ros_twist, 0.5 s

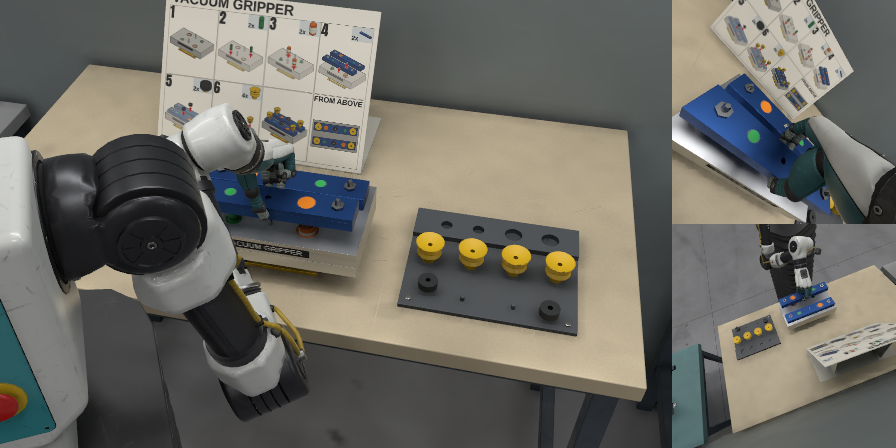R 380 -363 143, -9 -18 -98, 87 -49 1, 44, tips 15 15 124, 24 74 125, 6 75 126, -10 42 56, -22 41 51. Base. Camera -533 -201 938, 70 -21 -68, -29 -96 -1

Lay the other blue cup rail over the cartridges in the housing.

twist: {linear: {x: 0.000, y: -0.001, z: -0.025}, angular: {x: 0.00, y: 0.00, z: 0.00}}
gripper: {position: 0.030}
thumb: {thumb_x: 0.000, thumb_y: 0.000, thumb_z: 0.000}
index: {index_x: 0.000, index_y: 0.000, index_z: 0.000}
middle: {middle_x: 0.000, middle_y: 0.000, middle_z: 0.000}
ring: {ring_x: 0.000, ring_y: 0.000, ring_z: 0.000}
little: {little_x: 0.000, little_y: 0.000, little_z: 0.000}
cmd_vel: {linear: {x: 0.000, y: 0.000}, angular: {z: 0.000}}
